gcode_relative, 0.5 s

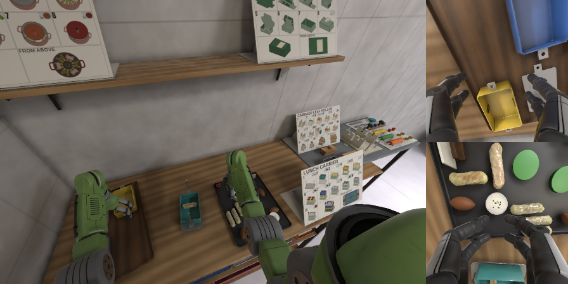R 540 -281 927, -1 1 -100, -100 3 1, 25, tips 18 -20 146, 18 20 147, -18 20 146, -18 -20 146. L 591 286 950, 0 0 -100, 16 99 0, 106, tips 18 62 147, 18 -61 147, -18 -61 147, -18 61 147. Base. Camera 115 -27 1691, 72 -25 -65, -32 -95 0

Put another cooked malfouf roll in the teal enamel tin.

T1 G91 G1 X-10.4 Y-87.9 Z-8.2 A-0.1 B-0.1 C2.5 S24.6
T2 G91 G1 X0.0 Y-0.4 Z0.1 A0.0 B0.0 C0.0 S106.2
